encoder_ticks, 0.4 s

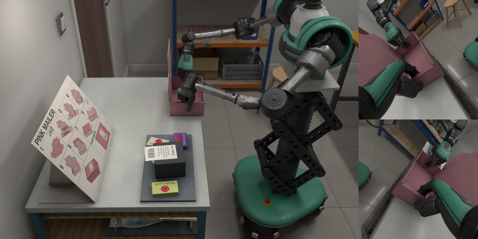R joints 51 34 -48 78 86 -71 -64, 530 -115 45, 8 3 -100, 4 100 4, 4, tips 16 41 122, 23 59 124, 6 60 123, -11 43 56, -22 42 51. L joints 51 34 -47 77 85 -73 -67, 530 123 44, 8 -3 -100, -1 100 -3, 4, tips 16 -38 123, 22 -57 124, 6 -57 124, -11 -43 56, -22 -42 51. Torso joints 306. Base. Camera 574 1402 901, 0 -81 -58, -100 0 0
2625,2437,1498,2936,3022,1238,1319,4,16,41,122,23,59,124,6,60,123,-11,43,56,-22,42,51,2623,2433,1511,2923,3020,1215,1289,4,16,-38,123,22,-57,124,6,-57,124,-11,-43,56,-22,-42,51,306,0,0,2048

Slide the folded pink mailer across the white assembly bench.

2645,2411,1496,2880,3021,1231,1295,0,19,62,112,22,48,120,6,50,119,-11,43,56,-22,42,51,2648,2402,1508,2859,3019,1207,1263,0,18,-60,114,22,-47,120,5,-47,119,-11,-43,56,-22,-42,51,306,0,0,2048
